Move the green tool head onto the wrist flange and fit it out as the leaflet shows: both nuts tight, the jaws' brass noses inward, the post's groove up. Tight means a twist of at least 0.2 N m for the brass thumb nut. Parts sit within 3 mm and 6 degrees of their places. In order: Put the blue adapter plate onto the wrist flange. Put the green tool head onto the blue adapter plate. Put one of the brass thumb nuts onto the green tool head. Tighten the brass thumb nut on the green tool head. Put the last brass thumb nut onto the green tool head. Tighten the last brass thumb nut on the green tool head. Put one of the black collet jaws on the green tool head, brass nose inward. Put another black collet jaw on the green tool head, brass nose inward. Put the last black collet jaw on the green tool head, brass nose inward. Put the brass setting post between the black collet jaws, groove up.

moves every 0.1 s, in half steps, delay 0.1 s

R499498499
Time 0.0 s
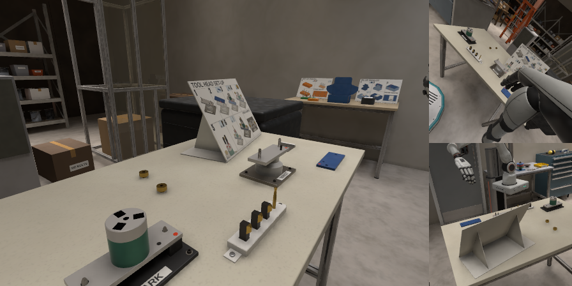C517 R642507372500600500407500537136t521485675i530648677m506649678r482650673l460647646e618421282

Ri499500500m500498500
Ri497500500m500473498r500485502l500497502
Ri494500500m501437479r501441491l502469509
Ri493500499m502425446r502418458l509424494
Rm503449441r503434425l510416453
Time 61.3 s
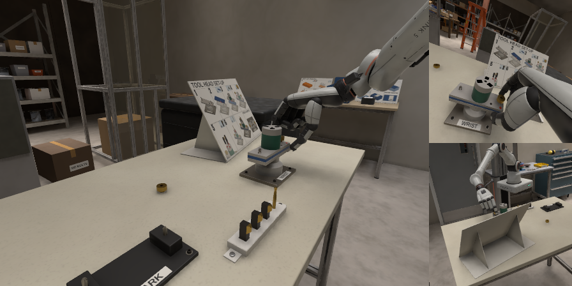C517 R556547420465594501436476572031t521532677i521606679m509562605r486557594l469556585e596447308

R531496493i499497499
R526498483i500495499
R519498474i501493499
R507498466i502491500
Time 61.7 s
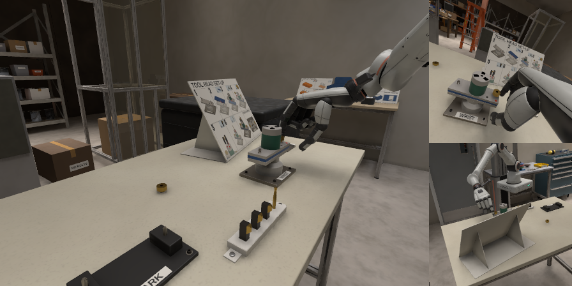C517 R562546419465594501436475573032t521532677i519608678m509562605r486557594l469556585e599447308

R494498462i502490500
R477498466i502490499
R465500473i502494499
R463500491i501500500
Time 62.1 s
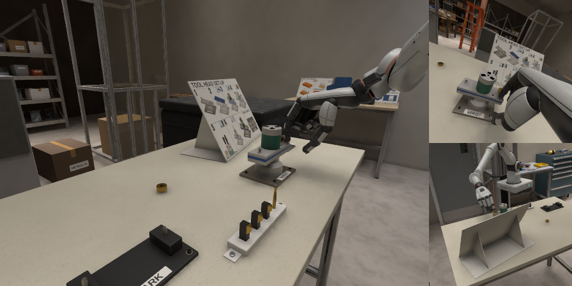C517 R561546413465593502437475573026t521532677i522596677m509561605r486557594l469556585e599442304

R468500503i500502501
R474500514i499505501
R479500524i499507501
R492500530i498510501
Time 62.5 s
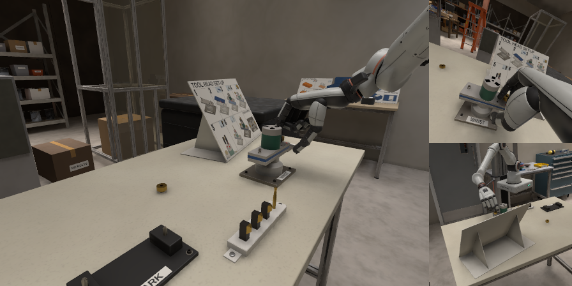C517 R554546414465594501436475573024t521532677i523593677m509562605r486557594l469556585e596443304

R506498532i498510501
R520498529i498506501
R529496518
R531496504i499499500
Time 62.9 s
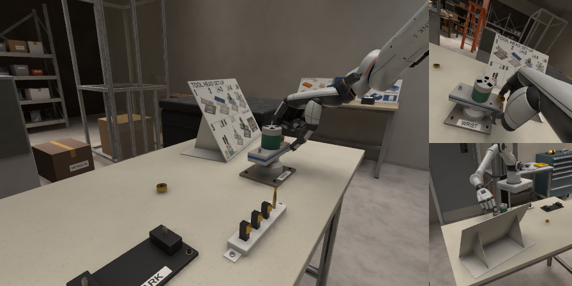C517 R556547420465594500436476572031t521532677i521606679m509562605r486557594l469556585e596447308

R529496494i499497499
R527498482i500494499
R521498473i501493499
R508498467i502491499
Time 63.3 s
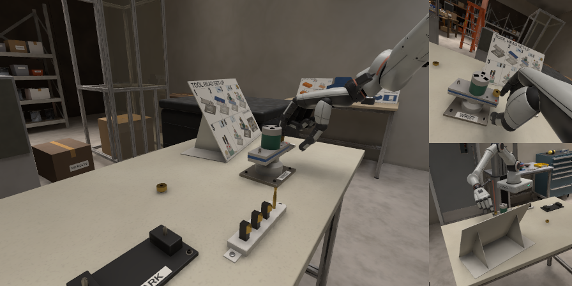C517 R562546419465594502436475573032t521532677i519608679m509562605r486557594l469556585e599447308

R493498464i502490499
R477498466i502490499
R465500473i502494499
R464500489i501500500
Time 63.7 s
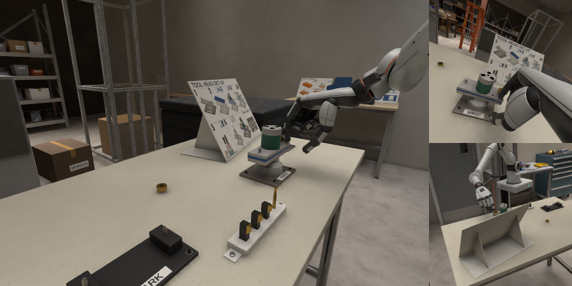C517 R561546413465594502437475573026t521532677i522596677m509561605r486557594l469556585e599442304

R468500503i500502501
R474500514i499505501
R479500524i499507501
R492500530i498510502
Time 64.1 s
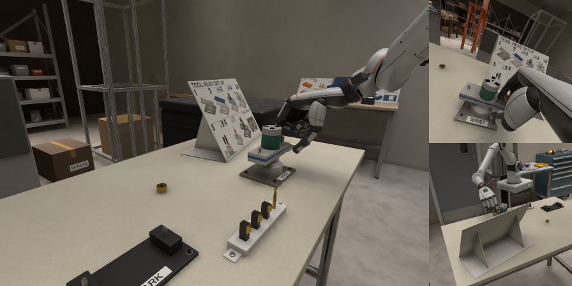C517 R554546414465594501436475573024t521532677i523593677m509562605r486557594l469556585e596443304

R506498532i498510502
R511498524i498507501
R508496510
Ri499500499
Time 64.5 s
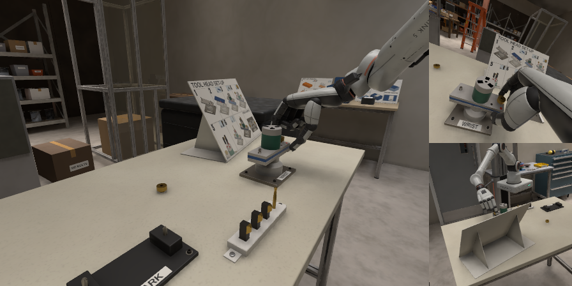C517 R555547420465594500436475572030t521532677i521605679m509562605r486557594l469556585e596447308

Ri500497499
Ri500496499
R509498502i500496500
R522498506i500495500
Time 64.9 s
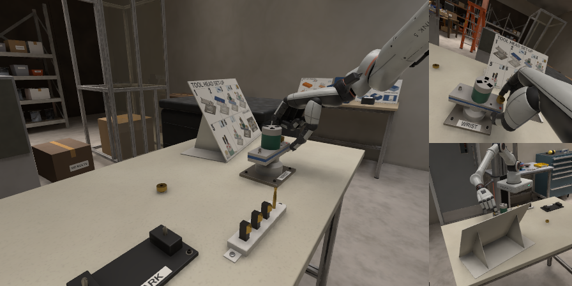C517 R555546420465594501436475573030t521532677i521604678m509562605r486557594l469556585e596447308

R531498504
R531498496i500493499
R528498484i501492499
R521498476i501491498
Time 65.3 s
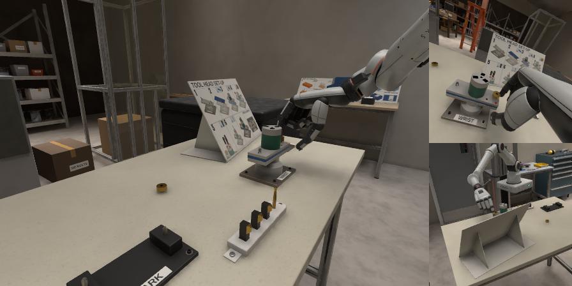C517 R561547420465594501436475573031t521532677i520606679m509562605r486557594l469556585e598448309

R511498470i502490498
R498498466i502492499
R489498468
R476498473
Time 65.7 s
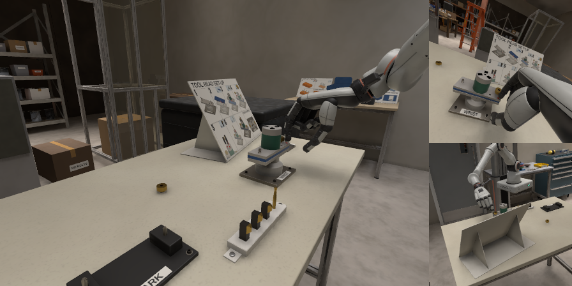C517 R563546415465594502437475573026t521532677i522596677m509562605r486557594l469556585e599444305

R472500483i500503501
R470498494i499504501
R472500504i499507501
R475498515i498508501
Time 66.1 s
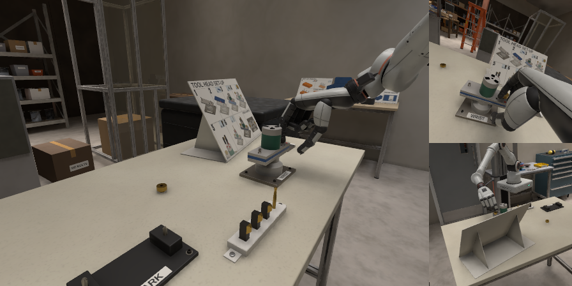C517 R557546412465594501436475573025t521532677i523595677m509562605r486557594l469556585e597442304

R483500525i498509501
R493500531i498510501
R507498531i498509501
R518496525i498504500
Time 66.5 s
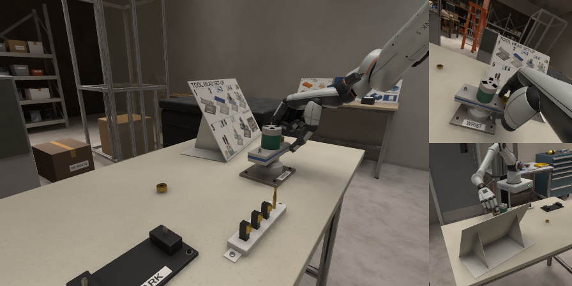C517 R554547417465594500435475572030t521532677i522604678m509562605r486557594l469556585e595445307

R525496517
R527498509i499498500
R528498499i500496500
R528498487i500495500
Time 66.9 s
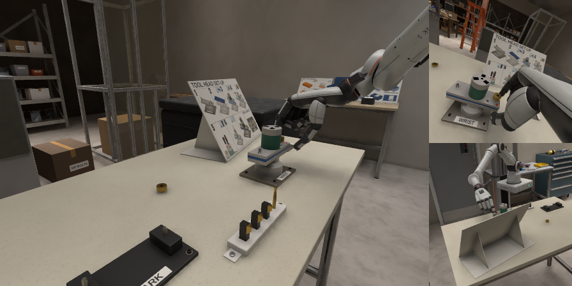C517 R559546421465594501436475573031t521532677i520607679m509562605r486557594l469556585e597448309

R520498478i501494499
R513496471i501492499
R500498467i502492499
R490498467i502492499
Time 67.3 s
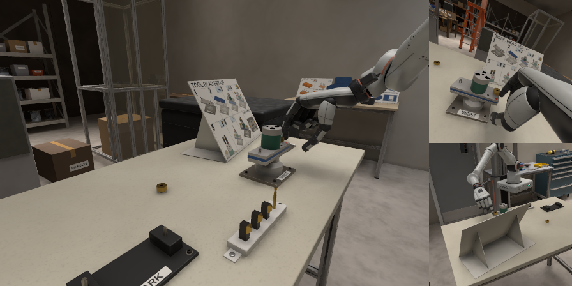C517 R564546417465594502437475573030t521532677i520605678m509561605r486557594l469556585e599445307

R483500465
R483500468
R478500480i500501501
R464498492i500503501
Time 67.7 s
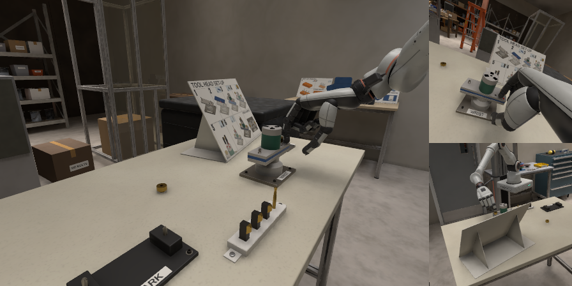C517 R561546411465594502436475573027t521532677i522598677m509562605r486557594l469556585e598441303

R459498506
R463498523
R475498534
R492498539
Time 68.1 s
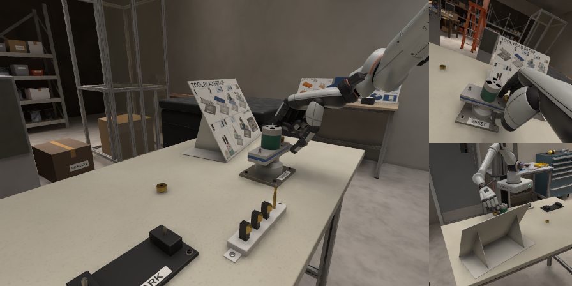C517 R553546414465594501436475573028t521532677i522601678m509562605r486557594l469556585e595442304

R499496531
R501498511
R500498500
hold
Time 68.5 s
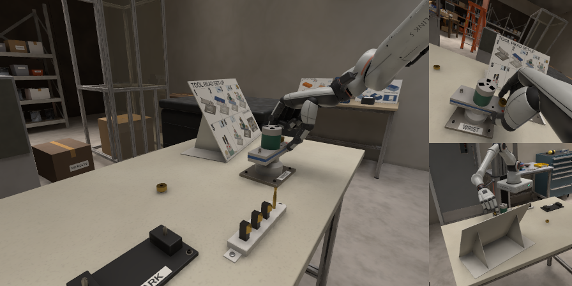C517 R552546419465594501436476573028t521532677i522601678m509562605r486557594l469556585e595447308

hold
hold
R499494501503488494500t500503500i499496500
R499492504505476488500t500505500i499494500
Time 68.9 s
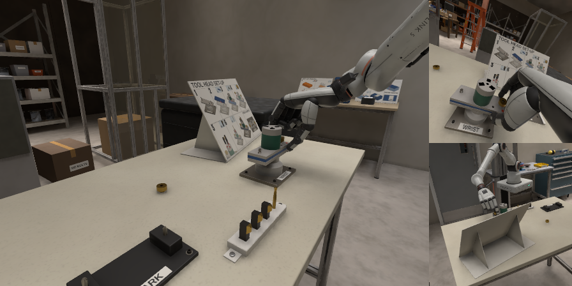C517 R552546419465594501435475572028t521532677i522601678m509562605r486557594l469556585e595447308

R499494507505472486500t500505500
R497494506505472486500t500501500i500498500
R497492506506470484500t500503499i501496499m500500499r500501498l501500499
R499494504506470484500t500507498i501492498m500500496r500500496l501501496
